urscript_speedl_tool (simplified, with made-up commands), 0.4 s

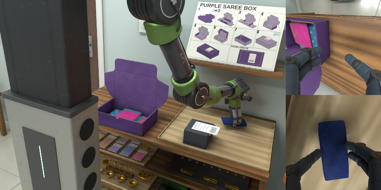R 482 659 1210, 20 98 10, 2 9 -100, 47, tips 0 -31 145, 12 30 146, -12 36 147. L -303 575 1320, 52 85 -8, -73 49 48, 45, tips 0 32 146, 12 -30 147, -12 -31 147. Base. Camera 715, 1 41 91, 100 -3 0

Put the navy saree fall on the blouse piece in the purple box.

right: speedl(in_tool([-0.203, -0.025, -0.107, 0.05, -0.33, -0.44]), a=5)
right: rq_move(191)
right: set_thumb([0.000, 0.010, -0.003])
right: set_index([0.000, -0.013, -0.001])
right: set_middle([0.000, -0.008, 0.000])
left: speedl(in_tool([-0.001, 0.001, 0.000, 0.00, 0.00, 0.00]), a=5)
left: rq_move(164)
left: set_thumb([0.000, 0.000, 0.000])
left: set_index([0.000, 0.000, 0.000])
left: set_middle([0.000, 0.000, 0.000])
set_base([0.000, 0.000, 0.000])
